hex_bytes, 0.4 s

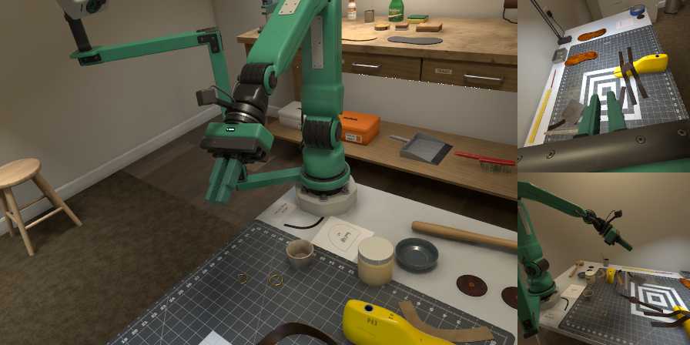R -116 349 504, -38 57 -73, -84 11 53, 12. Camera 685, -8 53 85, 99 14 0

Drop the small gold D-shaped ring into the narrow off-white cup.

392A498CD6D35948CEE50
